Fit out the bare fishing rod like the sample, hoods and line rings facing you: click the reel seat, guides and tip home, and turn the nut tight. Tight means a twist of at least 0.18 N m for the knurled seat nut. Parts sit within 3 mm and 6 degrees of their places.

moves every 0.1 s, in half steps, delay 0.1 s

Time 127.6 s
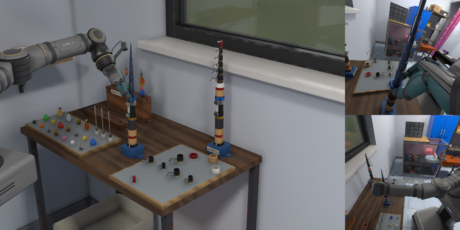C522 R470631618546589508516500401014t512520604i512556605m506538553e396593577

R500500500500490500500t500498500
R504500497500468500500t500498500i500501500
R504500497500444500500t500498500i500502500e388498501
R503498493500416500500t500495500i500507500m500500502
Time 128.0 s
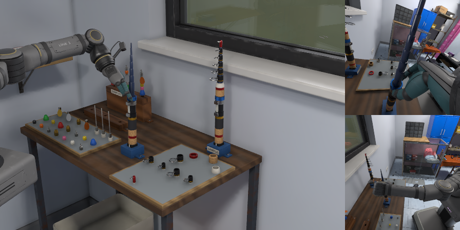C522 R470631619544589513527501404018t512517605i512558606m506538553e391593578

R504496491500392500500m500499505
R505496489501380498500t501498500m500500505e396422472
R505500489499382497500m500500505
R509502491499390497500m500500505
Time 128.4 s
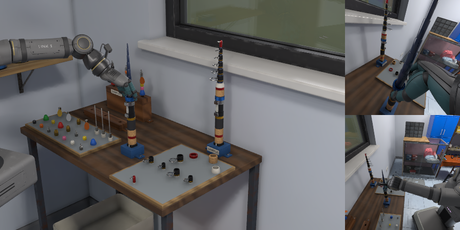C522 R470631619530589535573502432024t512513605i512564605m506537557e370586576

R508504493499404497500
R507502495501420498500
R505498498501430498500e640362403
R504494500501434498500e652396393
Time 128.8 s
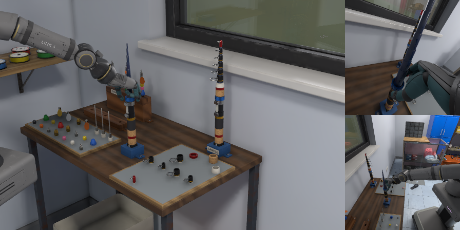C522 R470633618503589546599501490024t513514605i512564605m506537562e378559566

R505490503501432498500
R507486503501422498500
R509486504503414499500
R510492507503402499500
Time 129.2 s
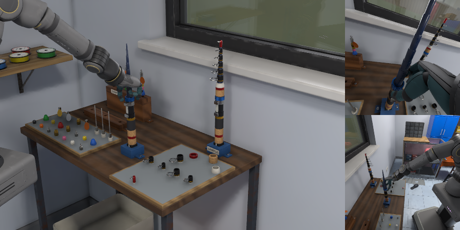C522 R470632618488589544597501526024t513514605i512564605m506537562e402545549

R509498509502386501500
R507500508502372501500
R506502505499368502500
R504504502499376502500
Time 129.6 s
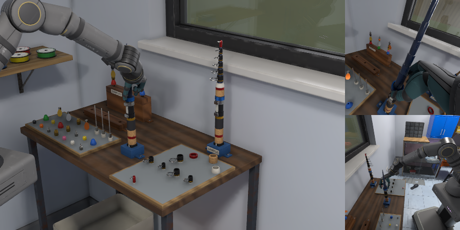C522 R471630619462589525554499584024t513514605i512564605m506537562e416551548

R502506501499396502500
R499506497499422502500t500505500i500496500
R497504496499452502500t500506500i500494500
hold
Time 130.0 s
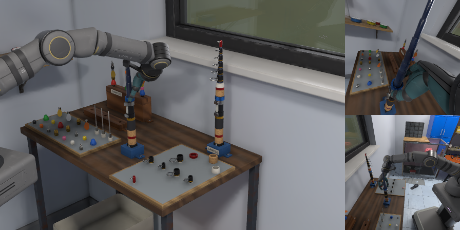C522 R471631619454589499497500600021t513516605i512562605m506537562e431573551

R498500499500492500500t500505500i500494500
R499500502500496500500t500505500i500494500
R499500502500498500500t500502499i501497499
R502500501500508500500t500507498i501492498m500500499
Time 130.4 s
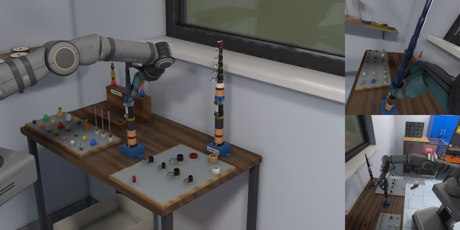C522 R471631619454589495490500599015t513519605i512558606m506537562e434580552

R501498498500530500500t501512497i502488497m500500497
R499498497500552500500t501514496i502486496
R498498495500580500500t501514496i502486496m500500497e434374486
R497498492500602500500m500500497
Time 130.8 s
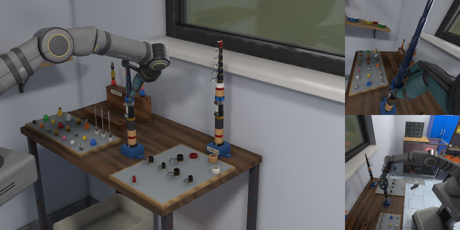C522 R471631619454588505509500600014t512520604i513557605m506537559e431571551

R496498489500618500500t502514497
R494498488500626500500t503514497m500500497
R493500488497628501500
R490502489497626501500e408448498
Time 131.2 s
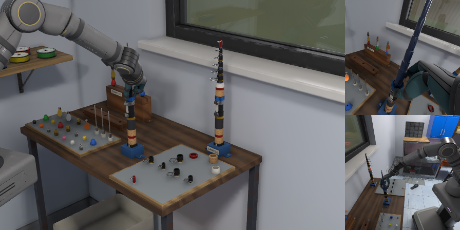C522 R471631619467588534572499570014t512520604i513557605m506537556e416551547

R490504489497610501500m500500498e400478532
R493506492498590499500e382512570
R496506498498572499500e358552600
R497502501499566497500m500501499
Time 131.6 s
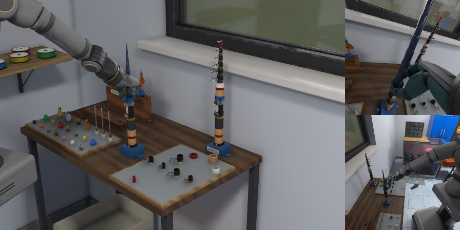C522 R470631617490588546598502519014t513520604i513557605m506537554e399545551

R497498505499570497500
R496496509499580497500
R493496510497588496500
R491496509497604496500
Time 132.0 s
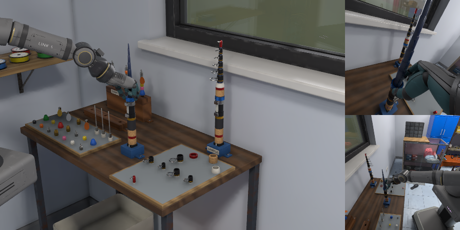C522 R471631617509588546597502477015t514520604i513557605m506538553e373564569

R491498509496616498500
R494500508496622498500
R496502505496616498500
R497502501496600498500
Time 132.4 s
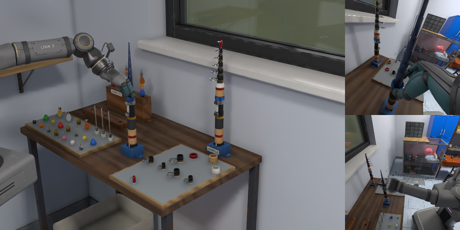C522 R470631619537589528556502417015t512520604i513557605m506538553e372590577

R499502497496578498500
R500502496496548500500
hold
hold
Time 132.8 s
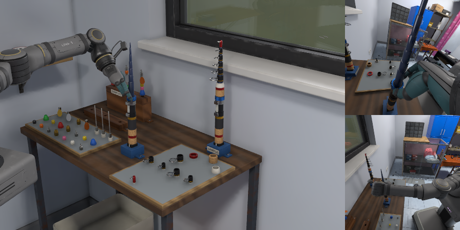C522 R470631619546588509517501401015t512520604i513557605m506538553e394593577

hold
hold
hold
hold
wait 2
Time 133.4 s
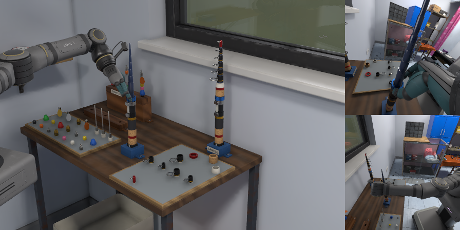C522 R470631619546589507515500401015t513520604i513557605m506538553e397593577

R499500497
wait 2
R500500500
hold
Rt502508499i501493499
Rt499500500i500499500
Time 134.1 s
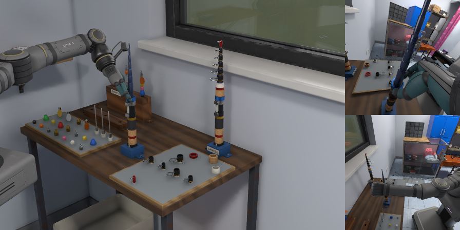C522 R470631619546589507515500401015t513520605i513557605m506538553e396593577

R503500499500498500500t500499500i500501500
R503500499500496500500t500498500i500501500
R503500499500480500500t500498500i500502500
R501500498500456500500t500497500i500503500e406506510
R501498494500434500500t500496500i500505500m500499503
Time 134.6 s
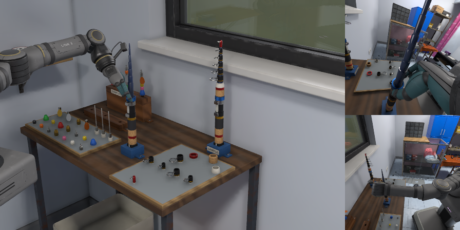C522 R470631619545589509519500402018t513517605i513559606m506538553e394593577

R502496492501408498500m500500505
R506496492501386498500i500503500m500500505
R507498490501378498500m500500505
R508500488499384497500m500499504
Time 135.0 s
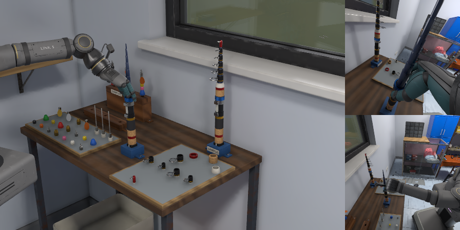C522 R470631619531589534571501430024t512514605i513564606m506538558e372591577

R509502491499396497500m500499503
R508502493499412497500e581332439
R506500496501426498500e617344423
R505498498501434498500
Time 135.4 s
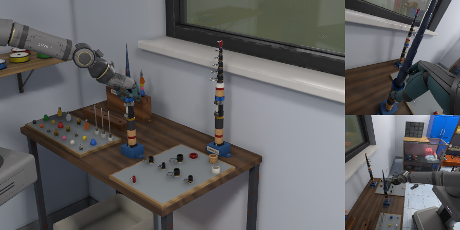C522 R470632618507589546599501483024t512514605i513564606m506536562e373565569

R506494501501438498500e648400396
R505488503501430498500
R507486503501416498500
R510488507501404498500
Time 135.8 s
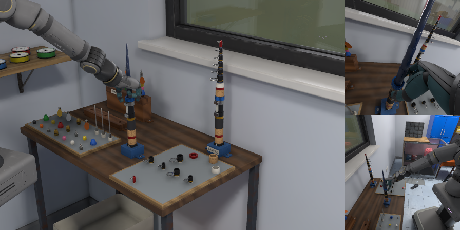C522 R470632618489589545597501522024t512514605i513564606m506536562e397546553

R512494508503388499500
R509498509502376501500
R508502506501368503500
R505504503499370502500
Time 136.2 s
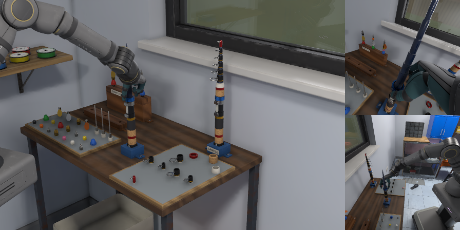C522 R471631619465589530563499578024t512514605i513564606m506536562e411550550

R503506499497386501500
R501506498497406501500t500502500i500498500
R497504496499438502500t500505500i500494500
R497504496499466502500t500505500
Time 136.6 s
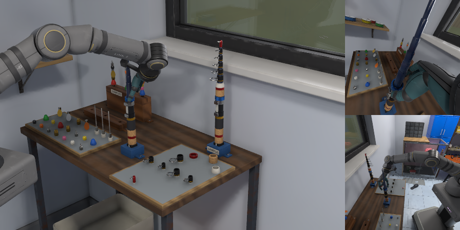C522 R471631619454589501501500600023t512514605i513563606m506536562e428571553

R499500497500486500500t500505500i500494500
R498500499500494500500t500505500i500494500
R500500500t500505500i500499500
Rt500504499i501495499
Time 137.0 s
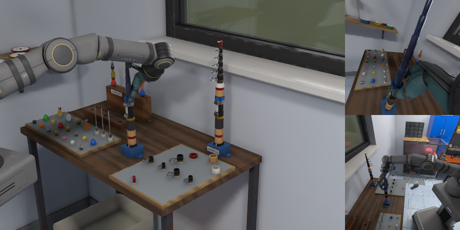C522 R471631619454589496491500600016t513519605i512558606m506536562e432579553

R500500500500520500500t501508498i502489497m500500498
R501500498500544500500t501512496i502484495m500500497
R500498496500574500500t501513497e433380496
R496498494500598500500t501514496m500500497
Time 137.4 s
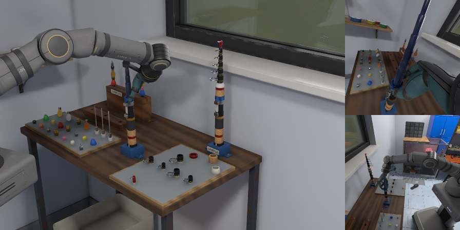C522 R471632619454589503506500600014t512520604i513556605m506536560e430574553

R495498491500616500500t502513497i502488497
R493500488500624500500t502514497i502487497m500500497
R493500488499628502500
R492502489497628501500t503513497m500500497
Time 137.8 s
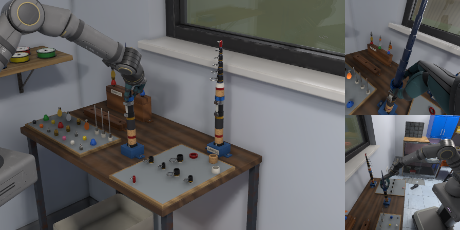C522 R471631619466588532568499573013t511521604i513556605m506537556e415553551

R490504489497616501500i502486496e411468510
R491506491497596501500
R495506497498578499500m500501498
R496504503498568499500
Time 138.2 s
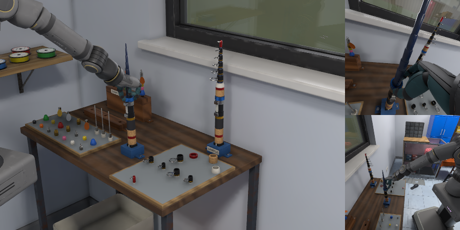C522 R470632617491588546599502515013t512521604i513556605m506537554e399545551

R495500506499570497500
R493496510499578497500
R492496512499588497500
R492496512497602496500
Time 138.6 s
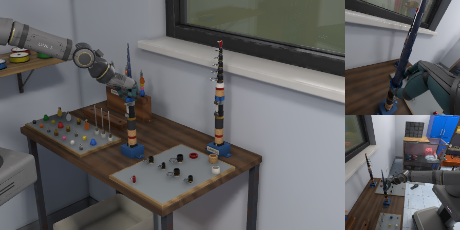C522 R470632617508588546598502478013t513521604i513555605m506538553e373564569

R493498510496614498500
R495500506496620498500
R496502505496620498500
R497502501496604498500
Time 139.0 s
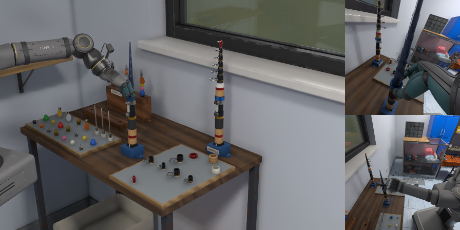C522 R470631619534589532566502424013t512521604i513556605m506538553e371590577

R498502499496584498500
R500500496496554498500
hold
Rt504512497i501489496
